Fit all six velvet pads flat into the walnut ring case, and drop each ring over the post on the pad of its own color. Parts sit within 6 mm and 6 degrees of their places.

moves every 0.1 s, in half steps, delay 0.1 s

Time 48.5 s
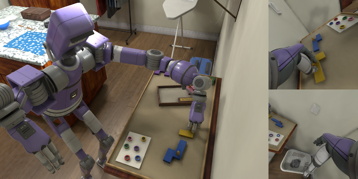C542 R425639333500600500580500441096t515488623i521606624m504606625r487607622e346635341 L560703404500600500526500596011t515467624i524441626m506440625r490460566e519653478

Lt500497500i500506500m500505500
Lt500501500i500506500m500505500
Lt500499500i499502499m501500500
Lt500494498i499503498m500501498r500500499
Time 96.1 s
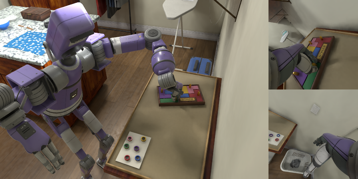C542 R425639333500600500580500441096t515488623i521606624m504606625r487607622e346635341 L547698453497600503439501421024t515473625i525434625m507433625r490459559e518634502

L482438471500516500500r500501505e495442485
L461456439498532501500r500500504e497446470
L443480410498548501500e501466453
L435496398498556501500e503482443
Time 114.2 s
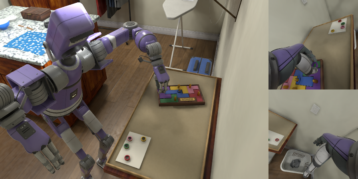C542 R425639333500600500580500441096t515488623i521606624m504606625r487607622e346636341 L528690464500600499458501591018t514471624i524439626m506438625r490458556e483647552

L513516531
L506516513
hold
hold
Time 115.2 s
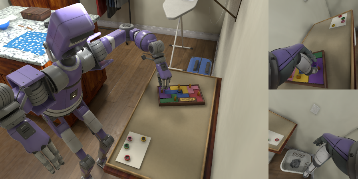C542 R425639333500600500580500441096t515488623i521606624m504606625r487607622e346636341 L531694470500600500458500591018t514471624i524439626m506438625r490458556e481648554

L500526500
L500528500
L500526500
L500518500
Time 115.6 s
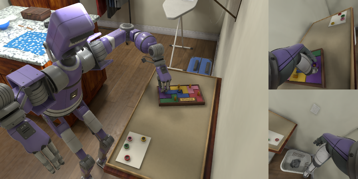C542 R425639333500600500580500441096t515488623i521606624m504606625r487607622e346636341 L531699470500600500458500591018t514471624i524439626m506438625r490458556e481648554

L500510500
L500504500
hold
hold
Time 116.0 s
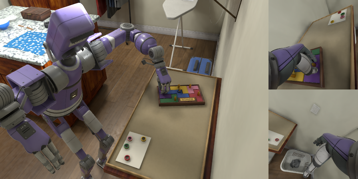C542 R425639333500600500580500441096t515488623i521606624m504606625r487607622e346636341 L531701470500600500458500591018t514471624i524439626m506438625r490458556e481648554

L500502500t500495499i499504499m500502499
Lt500499500i500501500m500501500
Lt500501500i500499500m500499500
Lt500501500i500498500m500498500
Lt500502500i500497500m500497500
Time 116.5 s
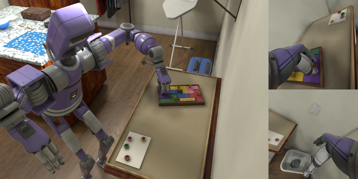C542 R425639333500600500580500441096t515488623i521606624m504606625r487607622e346636341 L531702470500600500458500591022t514473625i525437626m506436625r490458556e481648554

L500498500t500502500i500497500m500497500
L500486500t501505500i500492500m500494500r500501504
L499468498r500502506
L495448489t501502499r500502506
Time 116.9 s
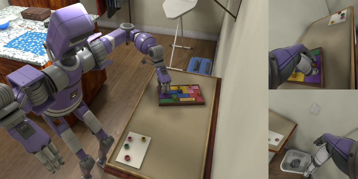C542 R425639333500600500580500441096t515488623i521606624m504606625r487607622e346636341 L530697470500600500458500591033t515477625i525429626m506430625r490459561e481648554

L490438474i499499499r500501505
L477454438r500500504
L465478406i499500500
L459494389
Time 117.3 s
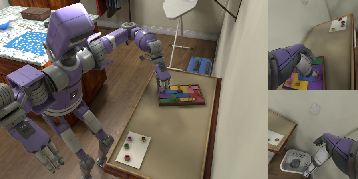C542 R425639334500600500580500441096t515488623i521606624m504606625r487607622e346636341 L526689457500600500458500591032t515477624i524429625m506430625r490460565e489643549

L458498389r500500501e580456428
Re495496503 L457500388t500500501e581448414
L458500389e574446400
L457500388
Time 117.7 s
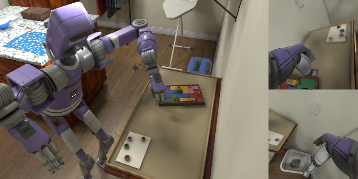C542 R425639333500600500580500441096t515488623i521606624m504606625r487607622e346635341 L517689433500600501458499591033t515477624i523429626m506430625r490460566e506632530

L458500389
L458500389
L457502388
L458508389e524484366
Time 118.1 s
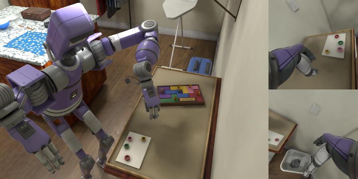C542 R425639333500600500580500441096t515488623i521606624m504606625r487607622e346636341 L507689409500600501458499591033t515477625i523429626m506430625r490460566e517626503

L459518398e512492374
L470536424e507512403
L484552459e506526444
L494548483
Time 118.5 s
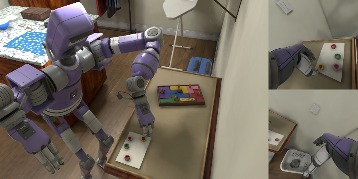C542 R425639333500600500580500441096t515488623i521606624m504606625r487607622e346635341 L501697392500600501458499591033t515477625i523429626m506430625r490460566e519627482

L498532496
L500516500
hold
hold
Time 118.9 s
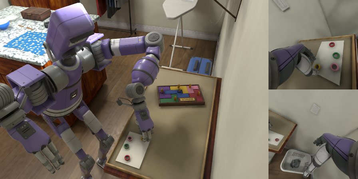C542 R425639333500600500580500441096t515488623i521606624m504606625r487607622e346636341 L501700391500600500458500591033t515477625i523429626m506430625r490460566e519630480

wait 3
L501508502
L501516502
L500522500
L500522500
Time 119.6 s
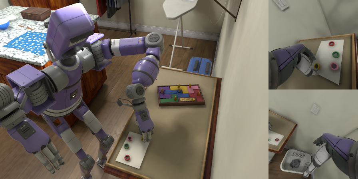C542 R425639333500600500580500441096t515488623i521606624m504606625r487607622e346636341 L501703392500600500458500591033t515477625i523429626m506430625r490460566e520632480

L500518500
L502510499
L500506500
hold
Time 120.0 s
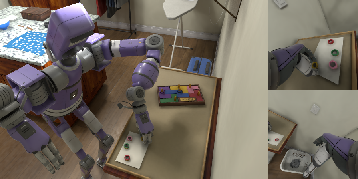C542 R425639333500600500580500441096t515488623i521606624m504606625r487607622e346636341 L501706392500600500458500591032t515477625i523429626m506430625r490460566e520634480

L500502500
hold
Lt500496500i500503500m500502501
Lt500494500i500506500m500504501
Lm500505500
Lt500493500i500506500m500506500
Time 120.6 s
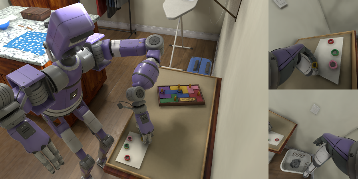C542 R425639333500600500580500441096t515488623i521606624m504606625r487607622e346636341 L501706392500600500458500591027t515474625i523433626m506432626r490460566e520634480

Lt500494500i500506500m500506500
Lt500493500i500506500m500505500
Lt501496499i500502499m500501499
Lt501491497i500503498m500502498r500500499
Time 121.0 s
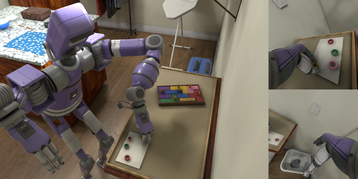C542 R425639333500600500580500441096t515488623i521606624m504606625r487607622e346636341 L501706392500600500458500591020t514472626i524438626m506437626r490460566e520634480

Lt501487496i499504498m500504498r500500497
hold
Li499506499r500500497
Lm500505498r500500497
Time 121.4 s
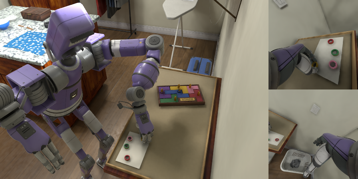C542 R425639333500600500580500441096t515488623i521606624m504606625r487607622e346636341 L501706392500600500458500591018t514470625i524437625m506437625r490460563e520634480

hold
Lr500500497
hold
L500500500t502489497r500499497
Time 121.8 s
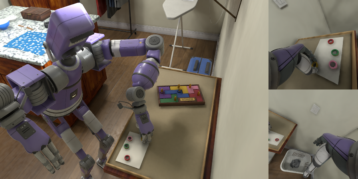C542 R425639333500600500580500441096t515488623i521606624m504606625r487607622e346636341 L501706392500600500458500591018t514470625i524437626m506437625r490460560e520634480

L500486500
L503468501
L506444508500498500500r500499498e496462515
L512432521500494500500e492456530
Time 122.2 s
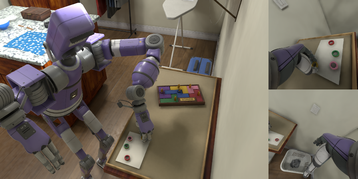C542 R425639333500600500580500441096t515488623i521606624m504606625r487607622e346636341 L501701392500600500458500591018t515470625i524437626m506437625r490459558e519630482

L531438550500486500500e494466561
L551458578500480500500e492484588
L561478595500476500500e487500602
L564494600502474499500e483512606
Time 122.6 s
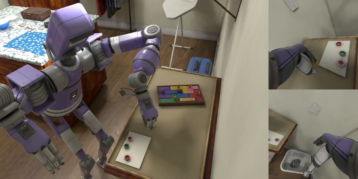C542 R425639333500600500580500441096t515488623i521606624m504606625r487607622e346636341 L509690404500600499448501585018t515470625i524437626m506437625r490458556e518625500

L566500604502472499500e475518608
L565502602501472502500e467520601
L564500600501474502500
L567500601502474499500
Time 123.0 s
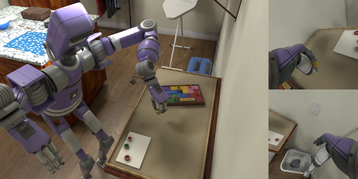C542 R425639333500600500580500441096t515488623i521606624m504606625r487607622e346636341 L523689427499600500431500573018t515470625i524437626m506437625r490458556e510630523

L566500599502472499500
L568502603502472499500
L566502604502472499500
L564500600500474500500
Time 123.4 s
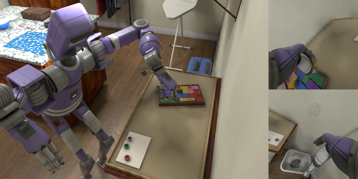C542 R425639333500600500580500441096t515488623i521606624m504606625r487607622e346636341 L540690452500600500416500555018t515470625i524437626m506437625r490458556e500638539

L564500600500474500500
L563500598502474499500
L554504585502476499500
L542510564500482500500
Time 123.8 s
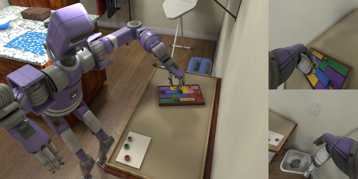C542 R425639333500600500580500441096t515488623i521606624m504606625r487607622e346636341 L553690473500600500408500538018t515470625i524437626m506437625r490458556e491642547

L526516541500490500500
L514516520502494499500
L505512506
Li498507498r500499500
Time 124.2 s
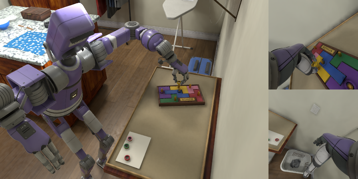C542 R425639333500600500580500441096t515488623i521606624m504606625r487607622e346636340 L557693479500600500406499533018t515470625i524437626m506437625r490458556e490643548

hold
hold
hold
L501504502
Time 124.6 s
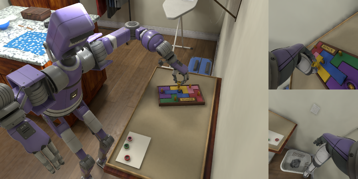C542 R425639333500600500580500441096t515488623i521606624m504606625r487607622e346636340 L557693478500600500406500533018t515470625i523437626m506437625r490457556e490643548

L500512504
L500520504
L500524500
L500528500
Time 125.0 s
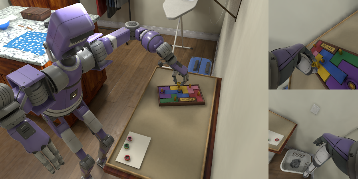C542 R425639333500600500580500441096t515488623i521606624m504606625r487607622e346636340 L557697479500600500406499533018t515470625i523437626m506437625r490457556e490643548

L500528500
L500520500
L500510500
hold
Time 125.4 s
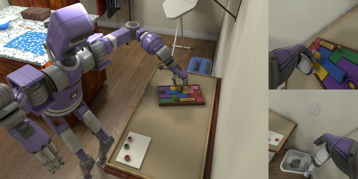C542 R425639333500600500580500441096t515488623i521606624m504606625r487607622e346636340 L557701479500600500406500533018t515470625i523437626m506437625r490457556e490643548

hold
L500500500
hold
Lt501492498i499505498m500503499
Lt500497500i500502500m500501500
L500502500t500501500i500499500m500499500
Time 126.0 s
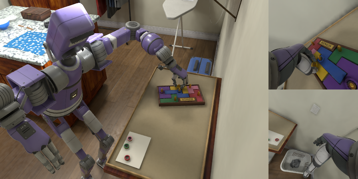C542 R425639333500600500580500441096t515488623i521606624m504606625r487607622e346636340 L557701479500600500406500533020t515471625i524437626m506437626r490457556e490643548

Lt500501500i500498500m500499500
Lt500502500i500498500m500498500
Lt500502500i500497500m500497500
L499498498t500505500i500494500m500494500r500501501
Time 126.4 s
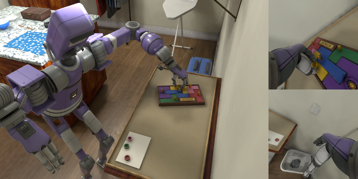C542 R425639333500600500580500441096t515488623i521606624m504606625r487607622e346636340 L557702479500600500406500533024t514473625i524434626m506435626r490457556e490643548

L499484498r500501505
L499468498r500501505
L494450492r500501505
L482440476500502500500r500501505
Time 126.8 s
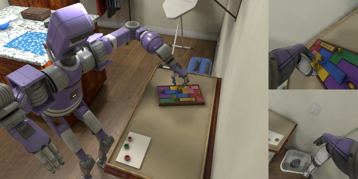C542 R425639333500600500580500441096t515488623i521606624m504606625r487607622e346636340 L556695478500600500406500533033t514477625i524429626m506430626r490458561e490643548

L460454444r500501504
L439478416500502500500r500501503
L429494403500502500500
L426500402500504500500r500500501
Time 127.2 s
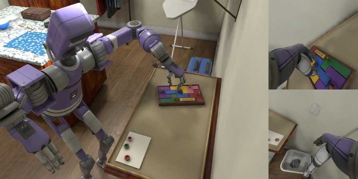C542 R425639333500600500580500441096t515488623i521606624m504606625r487607622e346636340 L544688462500600500406500534033t514477625i524429626m506430626r490460565e496640542

L426502402r500500501e558476436
L423500402498504501500e561470424
L425500405e559470411
L424500408500504500500e553470399
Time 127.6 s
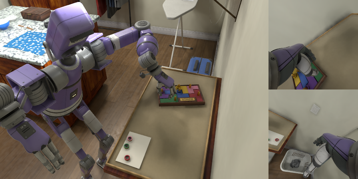C542 R425639333500600500580500441096t515488623i521606624m504606625r487607622e346635341 L528688441500600500407500537033t514477625i524429626m506430626r490460566e509634526

L422500409e551472389
L420500408501502502500e544474374
L421500410499504503500e529480368
L421500410e517480365
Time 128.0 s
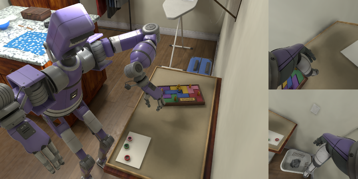C542 R425639333500600500580500441096t515488623i521606624m504606625r487607622e346636341 L511689421500600500408500539033t514477625i524429626m506430626r490460566e518629500

L418500409500504500500
L417502411500504500500
L418506413e482498367
L423518419500504500500e472502378
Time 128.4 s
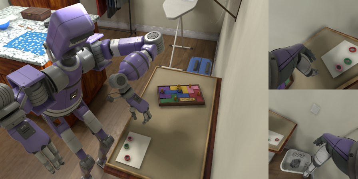C542 R425639333500600500580500441096t515488623i521606624m504606625r487607622e346636340 L493689402500600500409500541033t514477625i524429626m506430626r490460566e517627469

L442536439
L466552466
L486548485
L496534497
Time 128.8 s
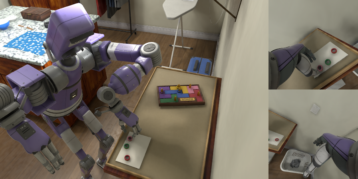C542 R425639333500600500580500441096t515488623i521606624m504606625r487607622e346636340 L484699392500600501409500542033t514478625i524429626m506430626r490460566e513632454

hold
L500506500
hold
hold
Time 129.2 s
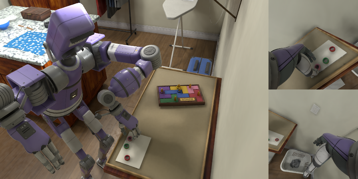C542 R425639333500600500580500441096t515488623i521606624m504606625r487607622e346636340 L484700392500600500409500542033t514478625i524429626m506430626r490460566e513634454

hold
L500508500
L500516500
L500522500
L500522500
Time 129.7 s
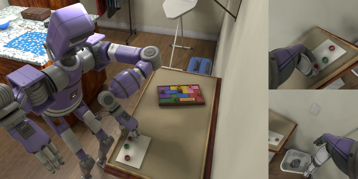C542 R425639333500600500580500441096t515488623i521606624m504606625r487607622e346636340 L484703392500600500409500542033t514478625i524429626m506430626r490460566e513636454

L500518500
L500510500
L500506500
hold
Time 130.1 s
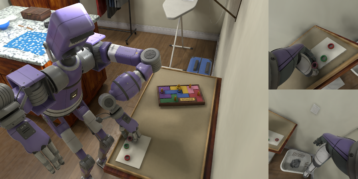C542 R425639333500600500580500441096t515488623i521606624m504606625r487607622e346636340 L484706392500600500409500542033t514478625i523429626m506430626r490460566e513638454

hold
Lt501493500i500506500m500505500
hold
Lt500493500i500507500m500506500
Lt500494500i500507500m500506500
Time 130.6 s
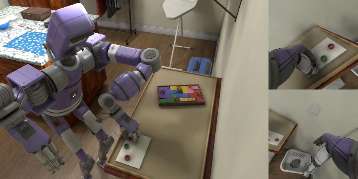C542 R425639333500600500580500441096t515488623i521606624m504606625r487607622e346636340 L484706392501600500409501542022t515471625i524434626m506435626r490460566e513638454

Lt500494499i500508499m500506499
Lt500499499i500508499m500500499
Lt500495499i500504499m500502499
Lt501489497i499504498m500504498r500500498
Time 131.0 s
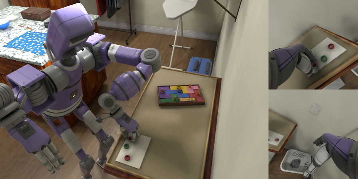C542 R425639333500600500580500441096t515488623i521606624m504606625r487607622e346636340 L484706392501600500409501542020t515472625i524438626m506436625r490460566e513638454

Lt501486496i499505498m500506498r500500497
hold
Lt501488497i499507498r500500497
Lr500500497
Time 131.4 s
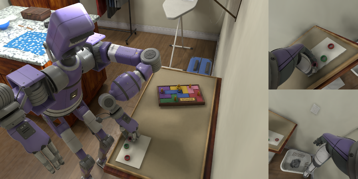C542 R425639333500600500580500441096t515488623i521606624m504606625r487607622e346636340 L484706392501600500409500542018t515469624i524437626m506436625r490460563e513638454

hold
Lt502489497r500500497
hold
L500492500r500499497e501490502
L500478500e498478501
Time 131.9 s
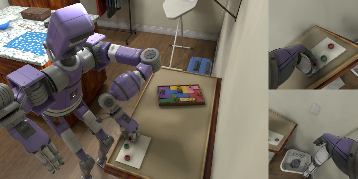C542 R425639333500600500580500441096t515488623i521606624m504606625r487607622e346636340 L484705392500600500409500542018t515470625i525437626m506437625r490459559e513637454

L504454505
L512432512r500499498
L533432531
L562452559e527468598
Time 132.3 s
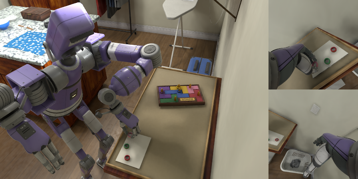C542 R425639333500600500580500441096t515488623i521606624m504606625r487607622e346635341 L486695394500600500409500542018t515470625i525437626m506437625r490458557e515629460

L583472580e528482631
L589488588e520500642
L592498589e507508648
L591500587e492512644
